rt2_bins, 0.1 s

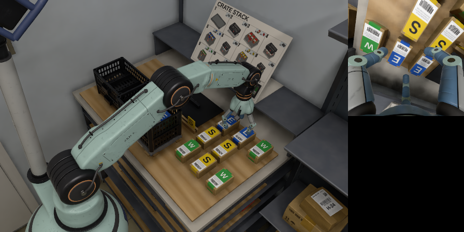R 658 -37 125, -1 -4 -100, -1 100 -4, 87, tips 0 -52 146, 45 26 147, -45 26 147. Base. Camera -100 -584 1091, 43 55 -71, 79 -61 0

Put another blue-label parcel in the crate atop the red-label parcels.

0 134 128 119 131 128 128 98 128 128 128 128 128 128 128 128 128 128 128 128
